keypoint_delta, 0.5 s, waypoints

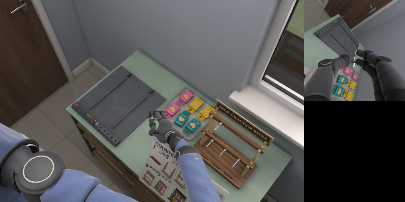R -53 1293 708, -43 50 75, 25 -73 64, 4, tips 0 -13 176, 15 14 177, -15 15 178. Base. Camera 1620, -4 85 53, 100 4 0

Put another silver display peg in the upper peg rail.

R617458474515533476498540472t500507497i500496499m500493497 B500500500
